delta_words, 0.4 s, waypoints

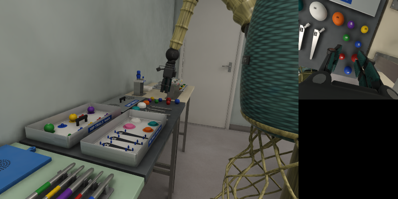R 118 221 1140, -13 99 4, 33 0 95, 47. Base. Camera 320, 1 25 97, 100 -4 0

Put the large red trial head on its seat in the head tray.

R right 30 down 19 away 32 tipaway 0 B500500500
